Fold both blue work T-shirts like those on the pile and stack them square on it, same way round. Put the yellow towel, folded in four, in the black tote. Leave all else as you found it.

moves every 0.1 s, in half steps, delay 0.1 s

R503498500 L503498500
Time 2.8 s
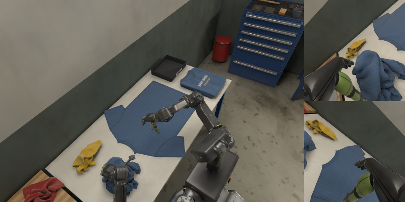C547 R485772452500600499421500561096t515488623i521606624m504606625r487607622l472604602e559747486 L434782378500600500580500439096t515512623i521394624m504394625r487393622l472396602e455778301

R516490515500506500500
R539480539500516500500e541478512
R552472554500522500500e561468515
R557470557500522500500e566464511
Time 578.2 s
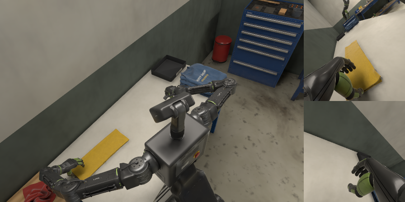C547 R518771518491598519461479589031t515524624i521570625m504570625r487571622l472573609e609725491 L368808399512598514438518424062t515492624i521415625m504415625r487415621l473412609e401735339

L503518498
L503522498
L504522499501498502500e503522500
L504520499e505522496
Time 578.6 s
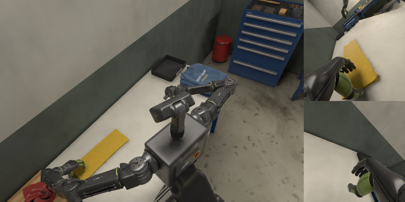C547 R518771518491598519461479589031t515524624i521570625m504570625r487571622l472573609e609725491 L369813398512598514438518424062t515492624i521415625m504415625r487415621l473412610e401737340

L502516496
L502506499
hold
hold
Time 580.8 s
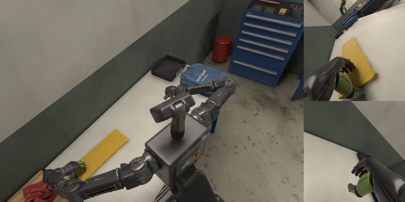C547 R518771518491598519461479589031t515524624i521570625m504570625r487571622l472573609e609725491 L369817399509599512438516423062t516492625i521415625m504415625r487415621l473412609e401740340

L505500504502500499500t500489499i500507500m500504499
L505500504503500498500t500484499i500508500m500505500r500502500l500502499
L507500502503500498500i500507500m500505500r500504500l500504500
L507498502503500498500t500488498i500509499m500508499r500507500l500506500
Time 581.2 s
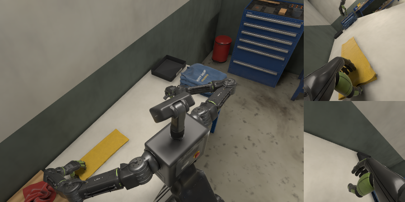C547 R518771518491598519461479589031t515524624i521570625m504570625r487571622l472573609e609725491 L369817399510599512438516423048t516483624i521422625m504418625r487420621l473419609e401740341

L505498504503500498500t501489498i500509499m500509499r500508500l500508500
L505502504505500496500t501490498i500508499m500508499r500508500l500507500
L505504504t500492498i500507499m500506500r500507500l500506500
L506504505503500498500t500496499m500505500r500506500l500505500
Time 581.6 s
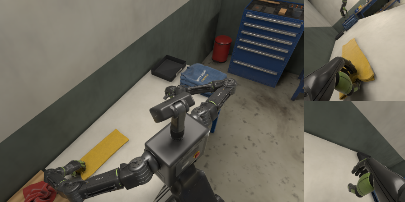C547 R518771518491598519461479589031t515524624i521570625m504570625r487571622l472573609e609725491 L370817400512598515438519424025t516470622i521432624m504428624r487429621l473427609e401741341

L506502505505500496500t500496499i500505499m500505500r500505500l500505500
L505502504505500496500t500498500l500504500
L504502502505500496500t500496500i500504500m500503500r500503500l500504500
L504502502506500495500t500495499i500504500m500503500r500503500l500503500
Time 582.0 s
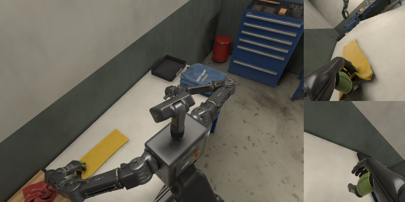C547 R518771518491598519461479589031t515524624i521570625m504570625r487571622l472573609e609725491 L371818402515597518439523424014t516465621i521438623m504434624r487435621l473433609e402743342

L505502504506500495500l500503500
L505502504508500494500t500495499i500504500m500503500r500503500l500503500
L505500504506500495500m500503500r500503500l500503500
L507500502503500498500t500495499i500504499
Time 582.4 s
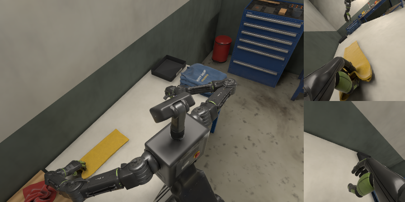C547 R518771518491598519461479589031t515524624i521570625m504570625r487571622l472573609e609725491 L372818402518596523440529426009t516462621i521440624m504437624r487439621l473437609e402745344

L506502501502500499500t500494499i500505499m500503500r500503500l500503500
Lm500503500
hold
L503502500t500493498i500506498m500504499r500502500l500502500
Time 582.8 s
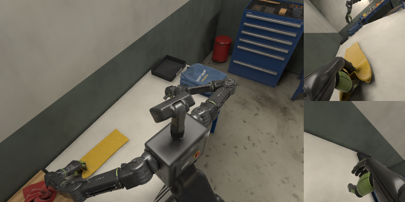C547 R518771518491598519461479589031t515524624i521570625m504570625r487571622l472573609e609725491 L372818403520595525440532426007t516461622i521441624m504439625r487442622l472440609e402746344

Lr500502500
Lm500504499
Ll500501500
hold
Lt500492498i499506499r500501500
Lm500504499
Li499507498l500501500
Lt500491497i500508498m500505499r501502500l500502500
hold
L503496500r500502500
L504484502t500490497i500508497m500505498r500502500l500501500
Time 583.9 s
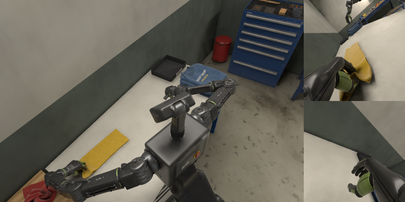C547 R518771518491598519461479589031t515524624i521570625m504570625r487571622l472573609e609725491 L373818403520595525440532426005t516461623i521442625m504441625r488445622l472444609e402745344

L505472504498500501500e502494479
L506466505i499508497e502494479
L508464507498500501500t500489496m501505498r500501500l500501500e501490482
L510464510497500502500
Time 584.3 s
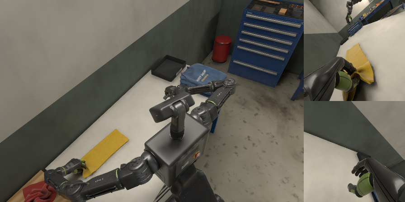C547 R518771518491598519461479589031t515524624i521570625m504570625r487571622l472573609e609725491 L373813404519595524440531426004t516461623i521443625m504442625r488447622l472445609e403744340

L513466515495500504500
L513466515494500505500
L515464514494500505500
L515464514496500505500i500509497
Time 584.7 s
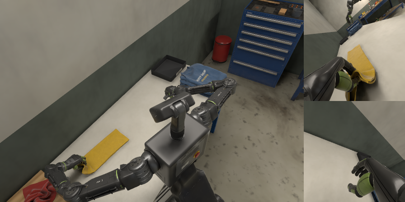C547 R518771518491598519461479589031t515524624i521570625m504570625r487571622l472573609e609724491 L375806407517596520439527425004t516461623i521443625m504442625r487447622l472446609e402740337

L513466515496500505500
L513466515495500504500
L511472512497500502500r500501499
L506484505
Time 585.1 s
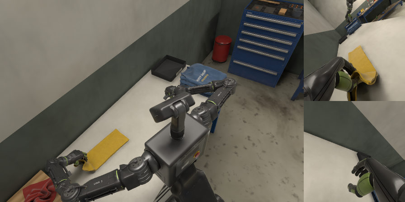C547 R518771518491598519461479589031t515524624i521570625m504570625r487571622l472573609e609724491 L378799410514598517439521424004t516461623i521443625m504442625r487447622l472446609e402736334

hold
hold
hold
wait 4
L512486509497500502500
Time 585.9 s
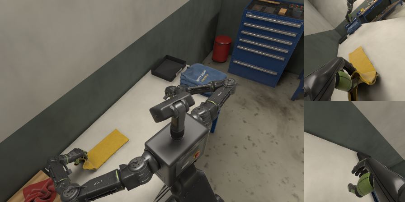C547 R518771518491598519461479589031t515524624i521570625m504570625r487571622l472573609e609724491 L379798411513598516438521424004t516461623i521443625m504442625r487448621l472446609e402736334

L523472521494500505500
L526464528493502508500
L526464528495502506500
L526464528494500505500
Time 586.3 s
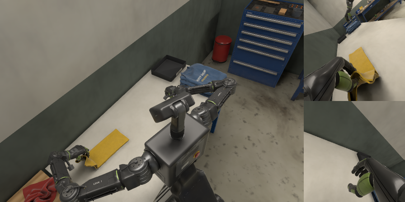C547 R518771518491598519461479589031t515524624i521570625m504570625r487571622l472573609e609724491 L382793414510599512438516424004t516461623i521443625m504442625r487448621l472446609e402734334

L525464527494500505500e496482508
L525464527495500506500e494480512
L525466527495500506500
L530472530492502506500
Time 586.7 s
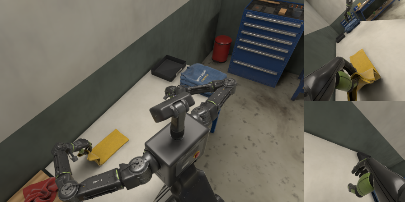C547 R518771518491598519461479589031t515524624i521570625m504570625r487571622l472573609e609725491 L387786420506599508437510423004t516462623i521444625m504442625r487448621l472446609e401730336

L532480533489502508500
L533482535488500511500l500501500
L535480537488500511500
L535480537487502512500
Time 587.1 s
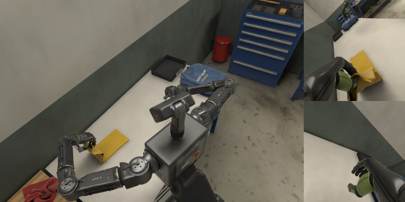C547 R518771518491598519461479589031t515524624i521570625m504570625r487571622l472573609e609725491 L393782427500600500436500423004t516462623i521444625m504443625r487448621l472446609e399728341

L535482537487502512500e493478545
L536490535487500512500
L536498538487500512500
L536504538486500511500
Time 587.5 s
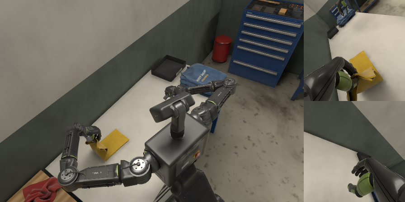C547 R518771518491598519461479589031t515524624i521570625m504570625r487571622l472573609e609725491 L399779435491599490436486424004t516462623i521444625m504443625r487448621l472447609e398724350

L536504538486500511500m500504499
L536504538487500512500
L533502535488500511500t500488496
L523500521493500508500m500504498
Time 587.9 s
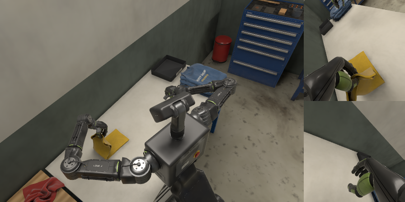C547 R518771518491598519461479589031t515524624i521570625m504570625r487571622l472573609e609725491 L407780444483596479438473427003t516462623i521444625m504443625r487448621l472447609e398722363

Lr500501500
hold
hold
Lt501487495
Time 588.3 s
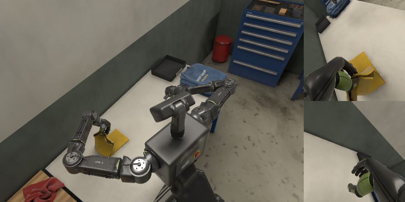C547 R518771518491598519461479589031t515524624i521570625m504570625r487571622l472573609e609724491 L409780447479595476439468427003t516462623i521444625m504443625r487449621l472447609e399721368

hold
L499498498
hold
hold
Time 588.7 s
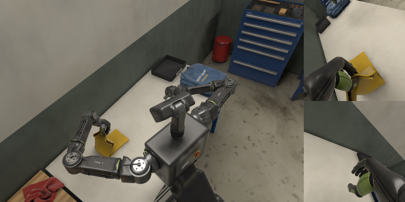C547 R518771518491598519461479589031t515524624i521570625m504570625r487571622l472573609e609725491 L409780447480595476439469427003t516462623i521444625m504443625r487449621l472447609e399721368

hold
hold
hold
hold
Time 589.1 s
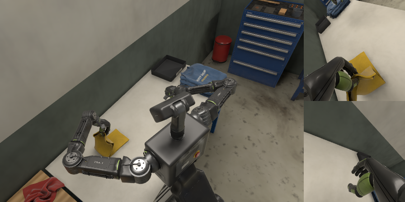C547 R518771518491598519461479589031t515524624i521570625m504570625r487571622l472573609e609725491 L409780446480595476439469427003t516462623i521444625m504443625r487449621l472447609e399721368

hold
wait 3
L513510510497500502500
L525522524492500506500e509498543
L530528530490500507500e512498553
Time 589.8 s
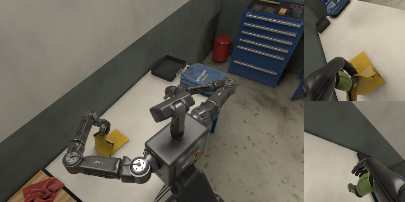C547 R518771518491598519461479589031t515524624i521570625m504570625r487571622l472573609e609725491 L410781447479595475439468428003t516462623i521444625m504443625r487449621l472447609e399722369

L528526531492500509500
L529526529492500509500
L529528526492500509500m500504499
L526532525493500508500
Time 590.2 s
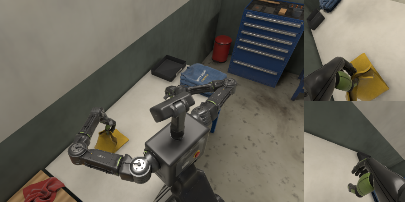C547 R518771519491598519461479589031t515524624i521570625m504570625r487571622l472573609e609725491 L416787454474591468441459430003t516462623i521444625m504444625r487449621l472447609e402722381

L524536522495500506500
L523538521494500505500i499508497
L523536521494502505500
L523536521495502506500
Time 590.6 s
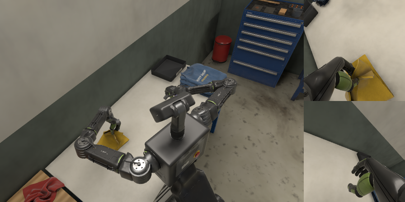C547 R518771519491598519461479589031t515524624i521570625m504570625r487571622l472573609e609725491 L421795460469588463443452433003t516462623i521444625m504444625r487449621l472447609e406725391

L521538519493500508500
L519544519493500508500e529516543
L517544517495500506500
L516546515495500506500
